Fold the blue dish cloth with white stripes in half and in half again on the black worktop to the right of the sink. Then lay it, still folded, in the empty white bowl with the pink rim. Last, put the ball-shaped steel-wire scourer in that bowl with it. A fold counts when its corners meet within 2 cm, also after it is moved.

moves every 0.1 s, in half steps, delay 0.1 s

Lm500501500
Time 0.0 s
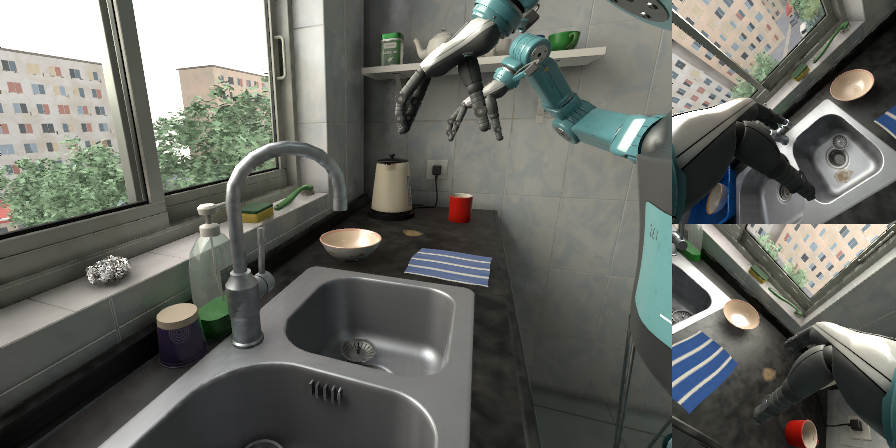C516 R590504479500600500407500538096t515488623i521606624m504606625e667496496 L541495387500600500593500462096t515512623i521394624m504394625e551467308

R499510501t500506501i500494501m500494500 L505512509500504500500t500494501i500506501m500506500
R496524501500498500500t500511501i500489501m500488500 L512530522503508500500t500489501i500511501m500512500
R493546501t500511501i500488501m500488500 L521552538503514500500t500489501i500512501m500512500
R491562502500496500500t500512500i500488500m500488500 L530572554504520499500t500487500i500512500m500512500
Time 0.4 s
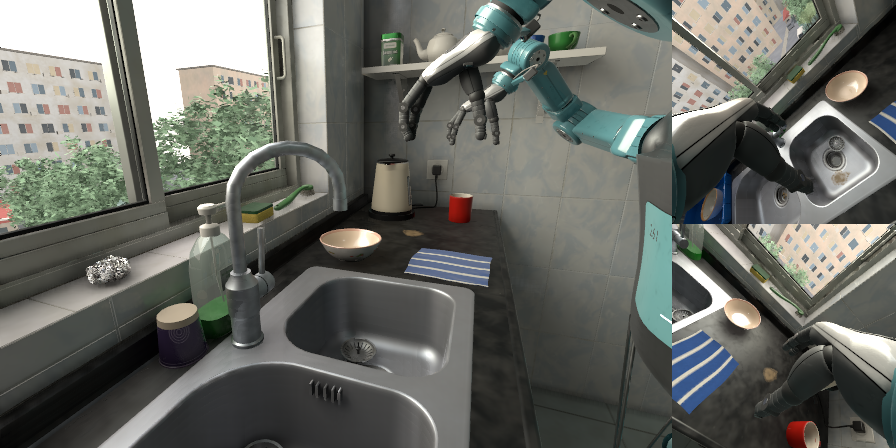C516 R589509479500600501407500537083t515498624i521595626m504596625e669498497 L543501391500600501590501457083t515502624i521405626m504404625e549470310

R489574502499494499500t500512500i500489500m500488500 L535586565504524499500t500488500i500511500m500512500
R487580501t500512500i500489500m500488500 L535592568506526500500t500488500i500511500m500512500
R487582498501496499500t500513500i500489500m500488500 L535594568506526500500t500487500i500511500m500512500e485544546
R489584491501492499500t500511500i500489500m500489500e510512499 L535596568504524499500t500494500i500507500e491544549
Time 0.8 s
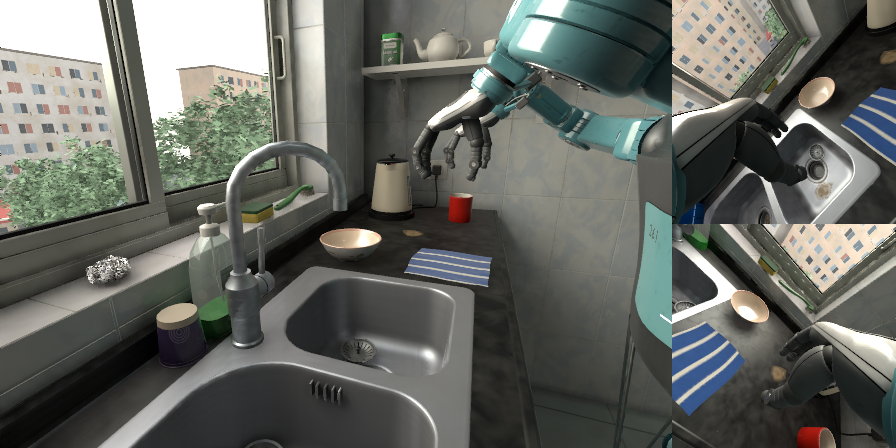C516 R587526479502600501406501534056t515511624i521582626m504582625e673503496 L551521406501600504581502441055t515488624i521418626m504418625e546479320

R489584485500490500500t500508499i500495499m500497499 L535596568503518500500t500491499i500505499m500502499e496544561
R489584483499488501500t500499500i500498500m500498500 L531596569500512500500t500501500i500502500m500502500e501548569
R488584478499486501500t500502500i500499500m500498500 L529596568497510500500t500497500i500504500m500504500e508548574
R489586473500486503500t501508499i500493499m500496500 L527598568496508501500t500495500i500504500m500502500e514550574
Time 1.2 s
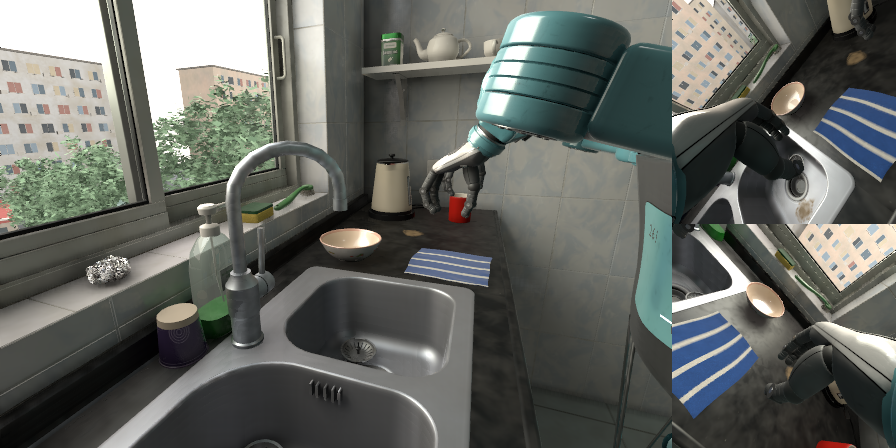C516 R584544476502600500403502525045t515517624i521576625m504577625e675506496 L558542420502600503574501432046t515484624i521423625m504423625e546489334

R489586470500486503500t502522496i500485497m500492498 L525596566497508503500t501480497i500513498m500506499e521552576
R489582470499486501500t500502500i500498500m500499500 L525592563497508503500t500499500i500501500m500501500e524560570
R491568476499490501500t499494501i500505501 L520574552497506503500e520566552
R494550484499492501500 L514554536499504501500i500494501e515564535
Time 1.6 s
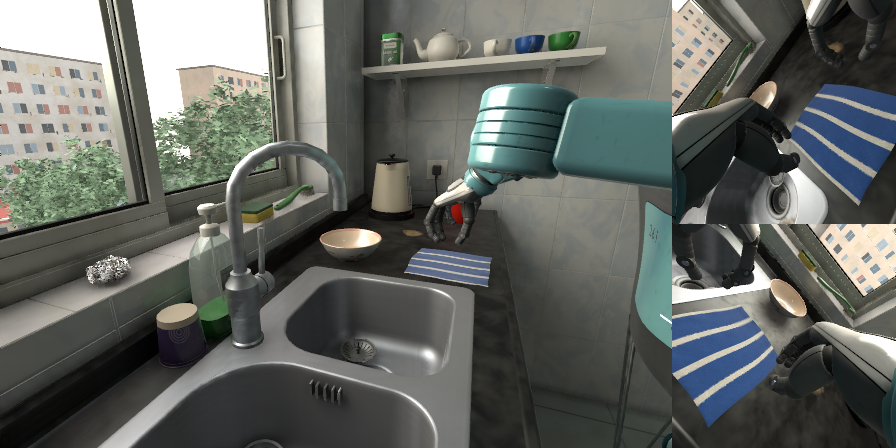C516 R582561470500600500401500516031t516525624i521570625m504573625e672509497 L564561434500600500569500428034t516477624i521428625m504426625e551502349

R496528490 L506532522500502500500e508544515
hold
hold
hold
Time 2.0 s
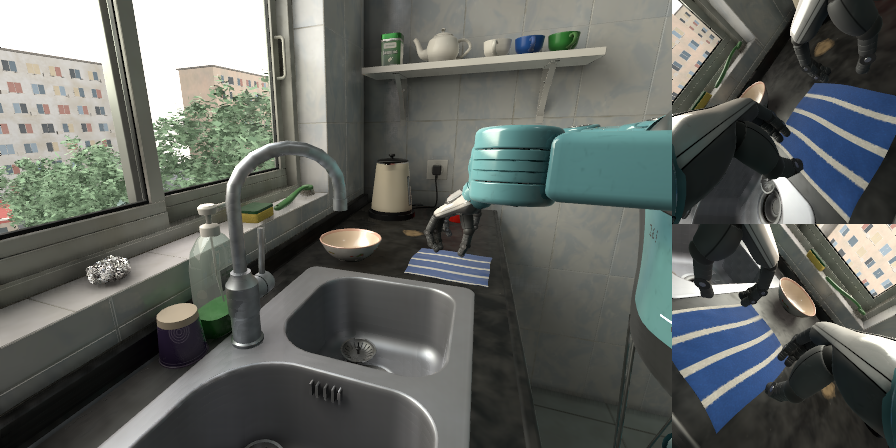C516 R581565468500600500401500514039t515520624i521574625m504574625e671510497 L565565436500600500569500427040t515481624i521426625m504426625e552507351

hold
L500500500
R499504499 L499504499
R495522494501498499500 L496522493
R489538491 L492540488
R490546492 L492548491499500499500
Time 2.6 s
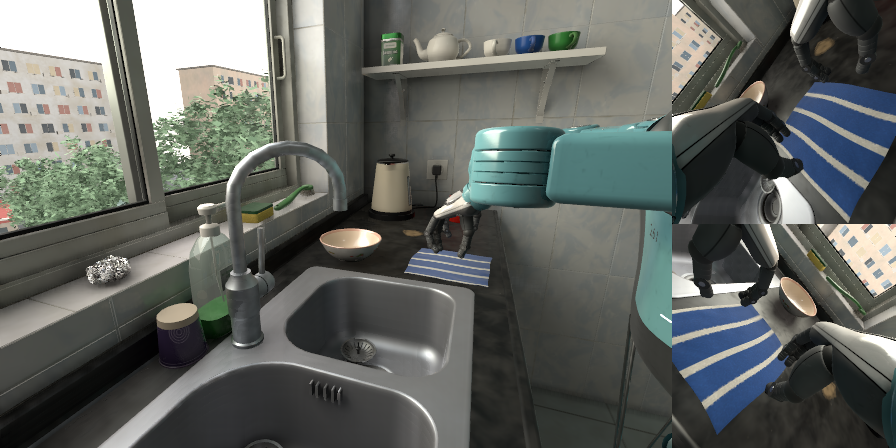C516 R580568467501600500401501513039t515520624i521574625m504574625e669511497 L564568435500600500569500427040t515481624i521426625m504426625e551510350

R496544496 L496546496
R500540500 L501540499
R500534500 L501534499
R500522500 L500522500
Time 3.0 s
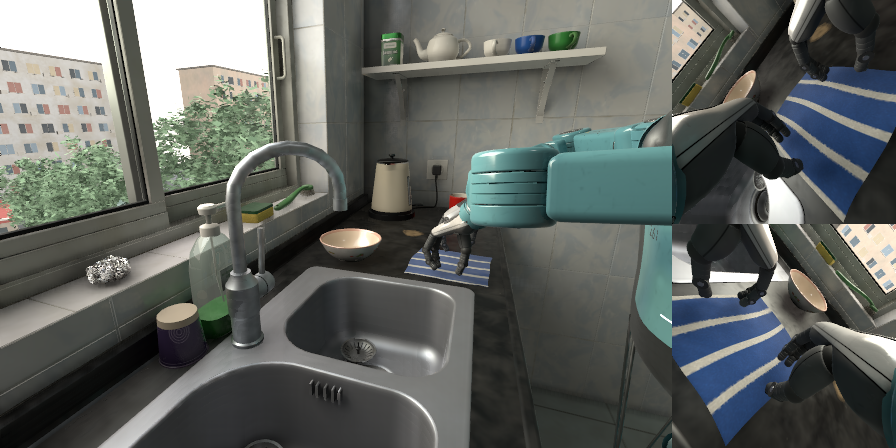C516 R579577467501600500401501513039t515520624i521574625m504574625e667514497 L564577434501600500569499427040t515481624i521426625m504426625e552515350

R500512500 L500512500
R500508500
R500506500
L499506499
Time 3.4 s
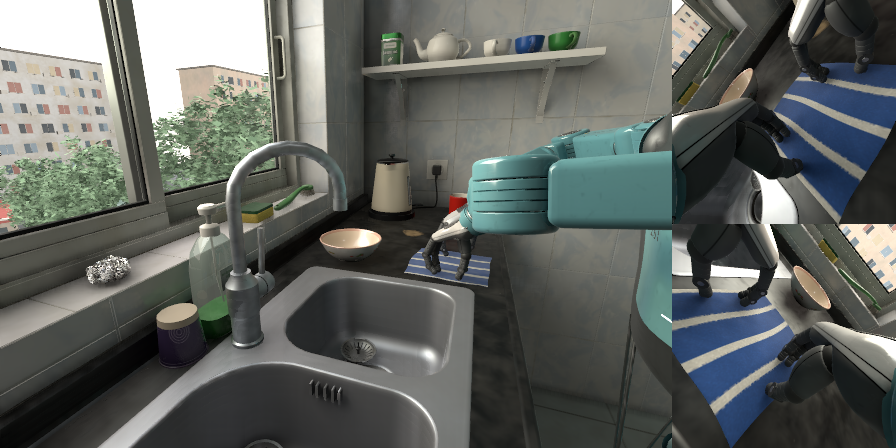C516 R579578467500600500401500513040t514519624i521574625m504574625e667514497 L563578434500600500569500427040t515481624i521426625m504426625e552516350

hold
Rm500501501
R501504501t501500501 L500504500i500499500
Lm500500501
hold
Rt501500500m500502500 Li501499501
hold
Rt501505500i500497500m500497500 Lt500497500i500502500m500503500
R500504500t501506500i500496500m500495500 Lt500495500i500506500m500505500
Ri500496500 Lm500506500
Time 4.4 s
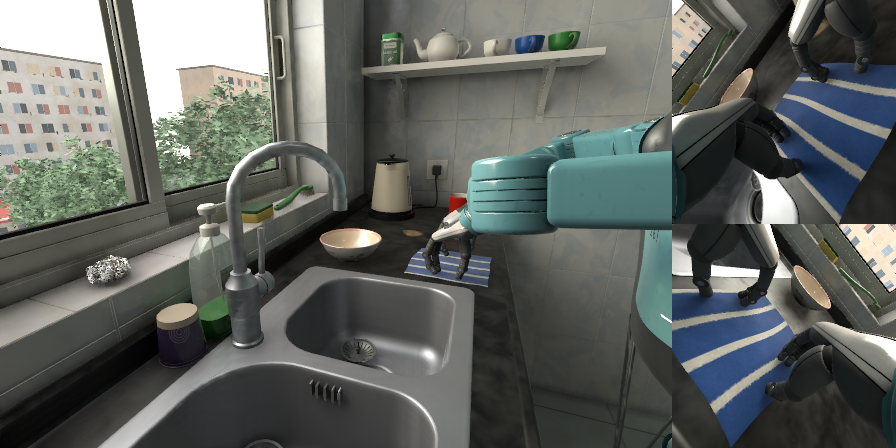C516 R579578467501600500401501513035t515522625i521572625m504572625e667514497 L563578435500600500569500427036t515479624i521427626m504428625e552516350

Rt500506500i500496500m500495500 L499506499t500496500i500505500m500505500
Rt500506500i500496500m500495500 Lt500496500i500506500m500505500
Ri500496500m500495500 Lt500496500i500506500m500505500
Rt500506499i500495500m500495500 Lt500496500i500506500m500505500
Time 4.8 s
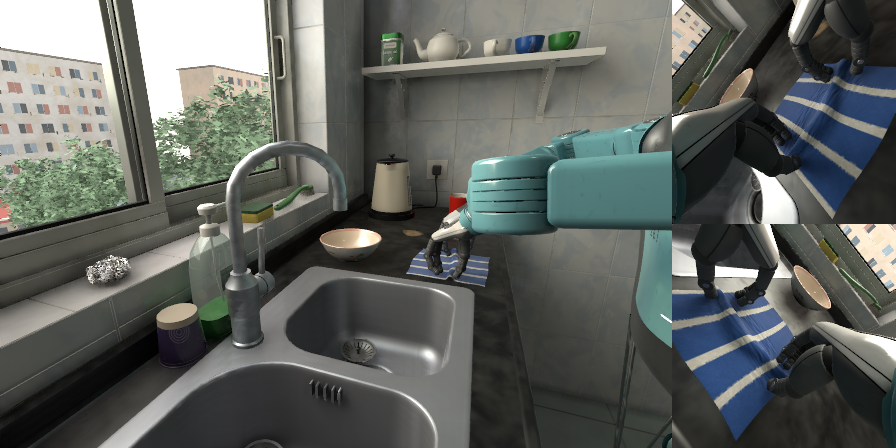C516 R579578466501600500401501513025t515527625i521567625m504566625e667514497 L563578434500600500569500427025t515475624i521434626m504434625e552516350

Rt500506499i500496500m500495500 Lt500496500i500506500m500505500
Ri500495500m500495500 Lt500496500i500506500m500505500
Rt500504500i500495500m500495500 Lt500496500i500506500m500505500
R501504501500500500500t500503500i500495500m500495500 Lt500495500i500506500m500505500
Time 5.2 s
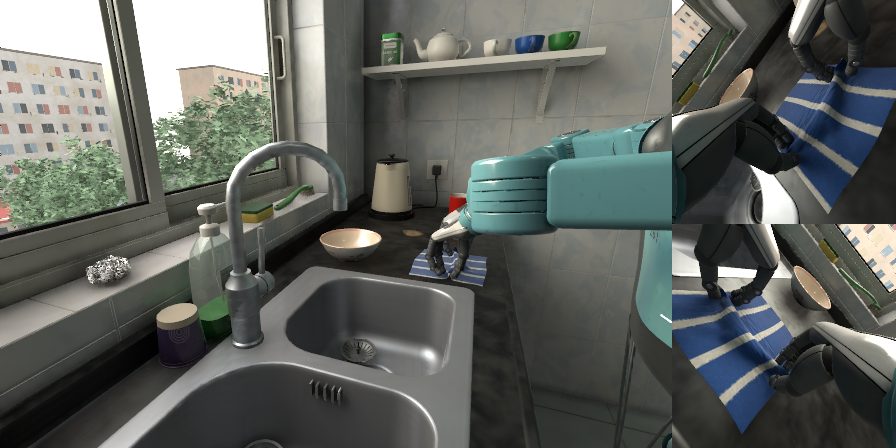C516 R579578466500600500401500513014t515532624i521562625m504560625e667514497 L563578435500600500569500427015t515470624i521441626m504440626e552516350

Rt500503500i500495500m500495500 L500504500t500495500i500507500m500505500
Rt500504500i500495500m500495500 Lt500495500i500507500m500505500
Rt500504500i500495500m500495500 L500506497t500495500i500508499m500505500
Rt500504500i500494500m500495500 Lt500495500i500508498m500506500
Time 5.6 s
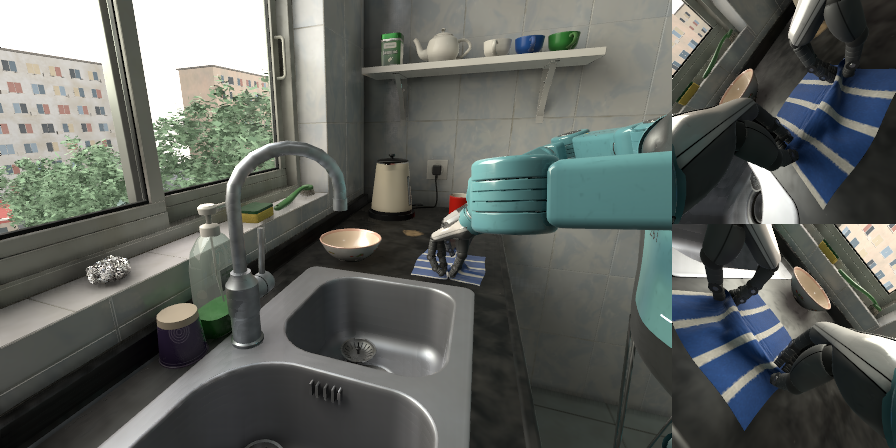C516 R579578466500600500401500512005t515536624i521557626m504555626e667514497 L563578435500600500569500427003t515465624i522447627m504446626e552516350

R503506503t500504500i500494500m500495500 Lt500495500m500506500
Rt500504500i500494499m500494499 Lt500495500m500505500
Rt500506500i500493499m500499500
Rt500505499i500496499m500497499 Lt500492498i498507498m500503499
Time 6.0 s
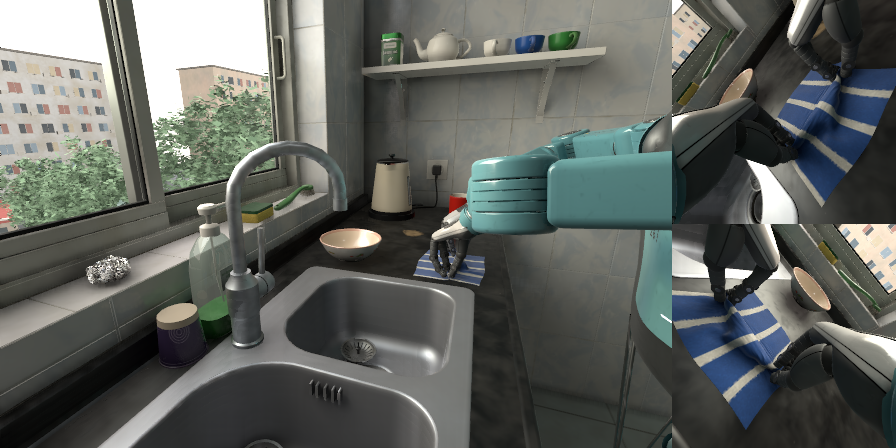C516 R579578466500600500401500512000t515537625i522552626m504552626e667514497 L564578435500600500569500427000t515463626i522450626m504451626e552516350

R503506503t501510497i499493498m500496498 Lt501486495i498510496m500505497
Rt501515494i498489496m500493497 Lt501483494i498512495m500506497
Rt501516494i498488495
hold
hold
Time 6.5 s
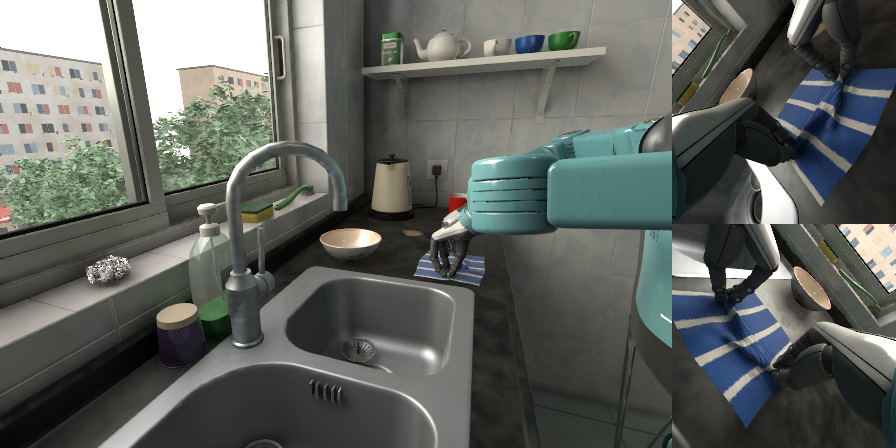C516 R579578466500600500401500512000t515538625i521551626m504550625e667514497 L564578435501600500569500427000t515463625i522450626m504451626e552516350

R501486501 L497488500e499506499
R501466501 L497468500e499508496
R499446501 L500448500e497508494
R500436500 L501436499e499498499
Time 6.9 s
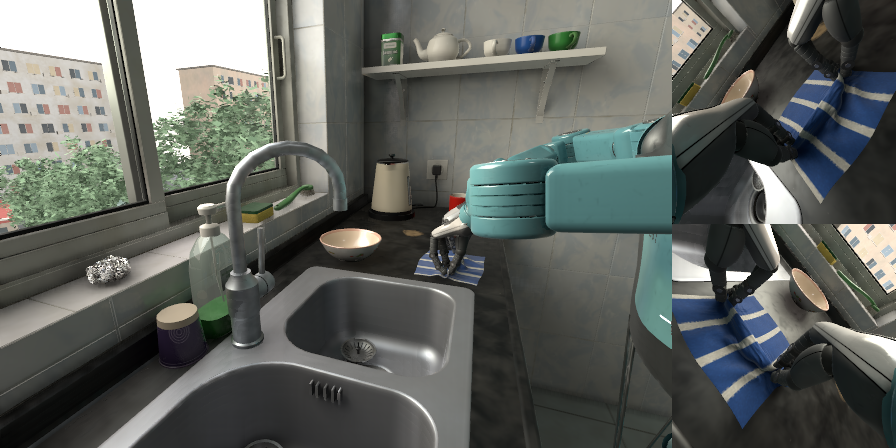C516 R579573466500600500401500513000t515538625i521551626m504550625e668512497 L563573435501600500569499428000t515463625i522450626m504451626e551517349

R500434500 L500434500e499480501
R499436499 L500434503e498456504
R500446497 L501446501e498458504
R499460499 L501462501
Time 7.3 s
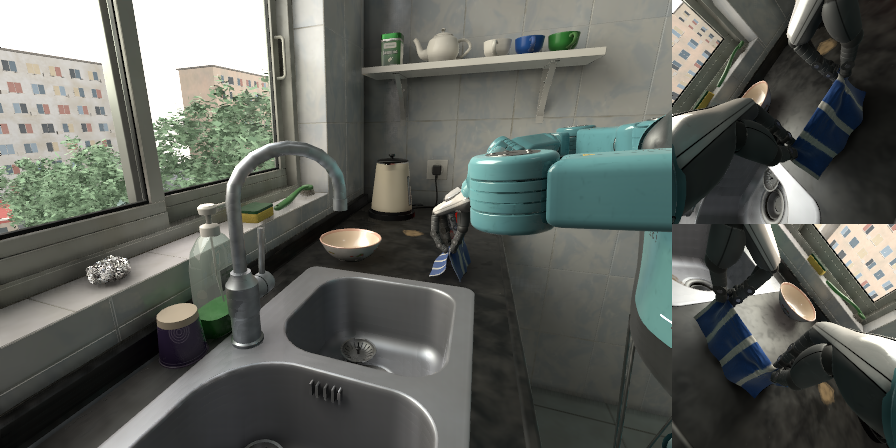C516 R579559466500600500401500513000t515538625i521551626m504549625e668509497 L564560435500600500569500427000t515463625i522450626m504451626e551511349

R499480501 L499480501
R500494500
L500500500
hold
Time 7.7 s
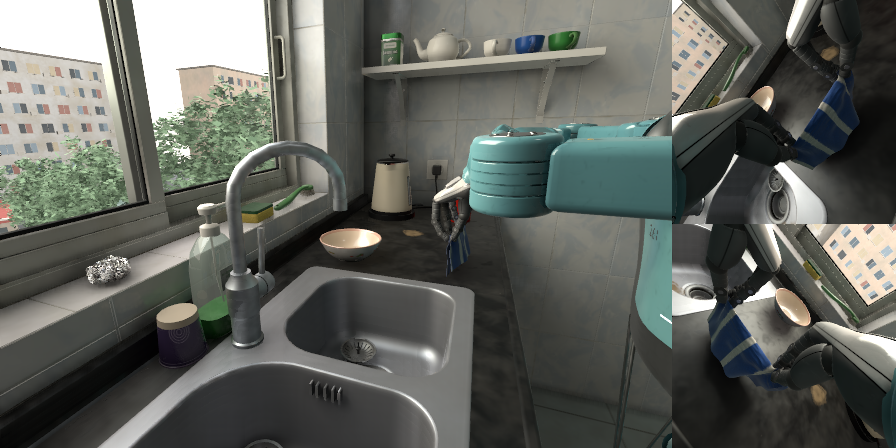C516 R579556466501600500401500513000t515538625i521551626m504549625e668508497 L564556435501600500569499427000t515463625i522450626m504451626e551509349

hold
hold
hold
hold
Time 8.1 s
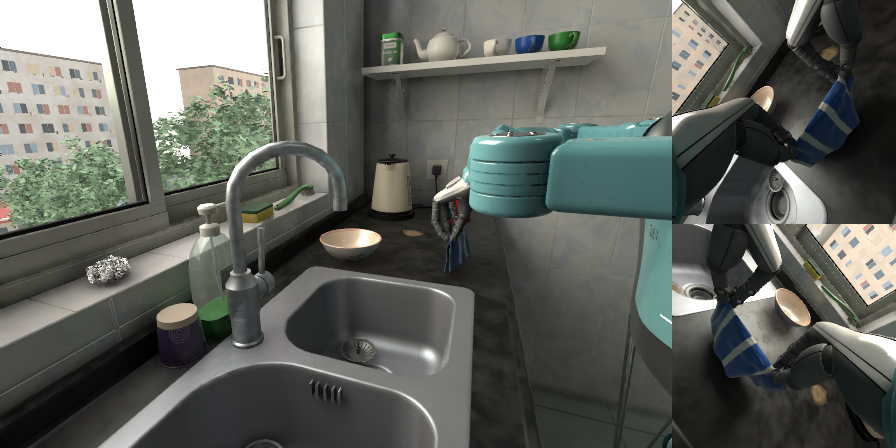C516 R579556466501600500401500513000t515538625i521551626m504549625e668508497 L564556435500600500569499427000t515463625i522450626m504451626e551509349

hold
hold
hold
hold
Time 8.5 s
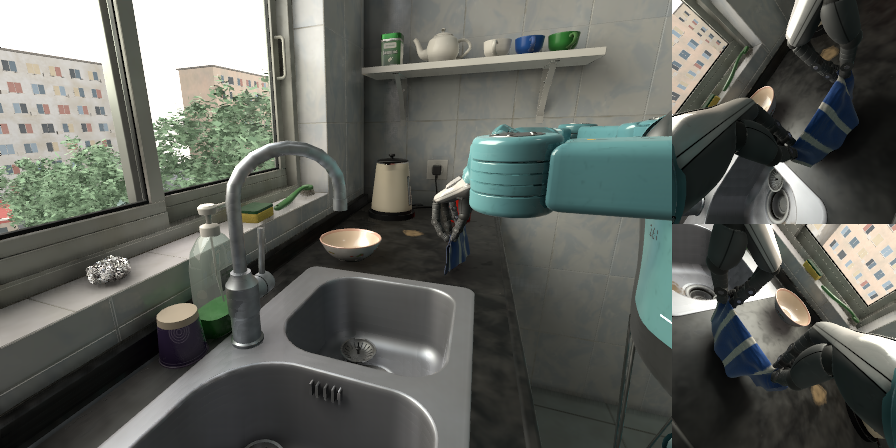C516 R579556466501600500401500513000t515538625i521551626m504549625e668508497 L564556435501600500569499427000t515463625i522450626m504451626e551509349

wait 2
R512498495496498490500 L516498494495496491500
R524498491491494478500 L532498487490494480500
R538498485486492470500 L548496481487492468500e503484506
R545498481482492462500 L555498477483490461500e503478506
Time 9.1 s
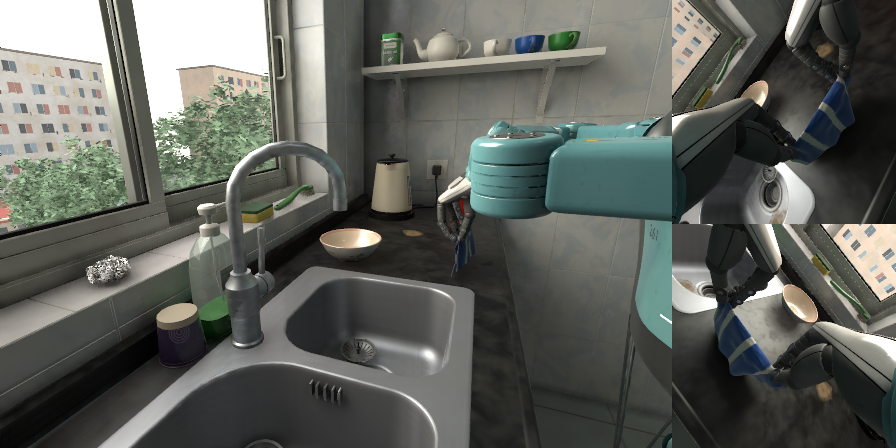C516 R585555464514599494401515509000t515538625i521551626m504549625e667508497 L570555432514599494571486431000t515463625i522450626m504451626e551508350

R543498482481490458500 L555498477482490460500e503480503
R535504485482490460500 L546504482483492461500e503494503
R513518494489494473500 L520518490487494471500
R490532504494496484500 L494532500492496485500
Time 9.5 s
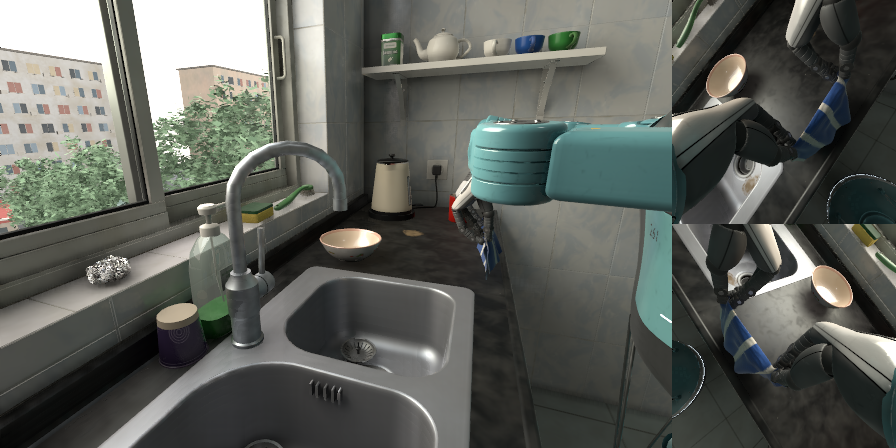C516 R592556460540590485409540499000t515538625i521551626m504549625e662508497 L580557428540590484567459438000t515462625i522450626m504451626e552507351

R468538513 L470536511497498494500
R454536518 L452536519
R445532520 L442532520
R442530520 L442530520
